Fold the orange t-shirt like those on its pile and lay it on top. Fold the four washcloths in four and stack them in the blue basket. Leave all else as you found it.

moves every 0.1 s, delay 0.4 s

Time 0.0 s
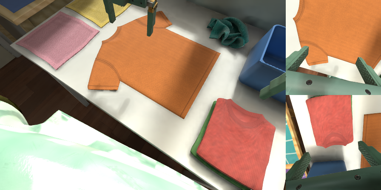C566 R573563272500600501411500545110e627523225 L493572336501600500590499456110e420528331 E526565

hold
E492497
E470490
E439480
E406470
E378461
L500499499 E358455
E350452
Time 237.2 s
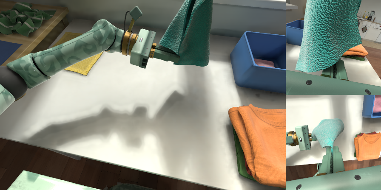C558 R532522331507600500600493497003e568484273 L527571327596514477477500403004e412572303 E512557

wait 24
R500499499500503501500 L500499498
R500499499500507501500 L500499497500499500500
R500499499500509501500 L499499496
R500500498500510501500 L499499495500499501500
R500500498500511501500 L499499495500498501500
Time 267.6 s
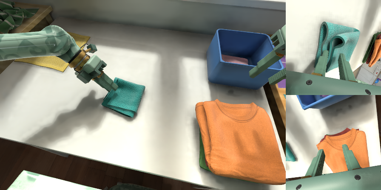C558 R574569306484599505594517470041e627514246 L475606323561576477571435474025e385543294 E512557

R468505503 L492501503506500518500
R466506503 L491501504506500517500
R465507503e481498524 L490500503506500515500
R463509504e478497525 L490500503505500512500
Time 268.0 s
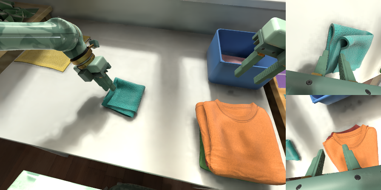C558 R563570308484599505594517470041e622513255 L471607324536593487587462467025e390536299 E512557

R461510504 L490500503504500511500
R461512504 L489499504504501510500
R461514504 L489495504503503507500
R462514504 L488490504501505504504
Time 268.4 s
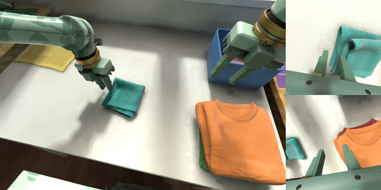C558 R551572309484599505594517470041e616513262 L467608325515599494592483466025e394532302 E512557

R464514504 L487481504500506502500
R466515504 L487473505500508500500
R468515503 L486471504500510500500
R471514503 L485474502500511500503
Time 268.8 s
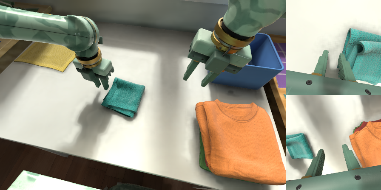C558 R534578311484599505594517470041e605513274 L463607327502600500593498463025e397529304 E512557

R474513502 L486478501500512500500
R476512502 L486480500500514500500
R478511502 L486483500500514500500
R480511502 L485483500500514500500
